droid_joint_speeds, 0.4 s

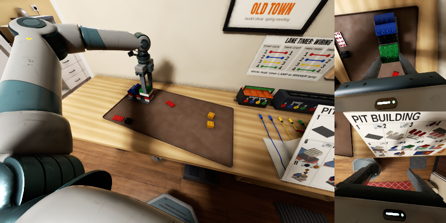R joints -6 119 23 118 -58 89 -145, 415 -437 253, 0 0 -100, 0 -100 0, 128. L joints 117 50 -121 93 106 -80 129, 632 379 94, 0 0 -100, 100 5 0, 62. Torso joints 652. Base. Head 23 46. Camera 128 31 499, 64 27 -71, 39 -92 0

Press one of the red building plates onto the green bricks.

[0.01, -0.01, 0.00, 0.01, 0.00, 0.00, 0.01, 0.00, 0.02, 0.01, 0.00, 0.02, -0.01, 0.00, 0.01, 0.40, 0.001, 0.000, 0.000, 0.000, 0.00, 0.00]
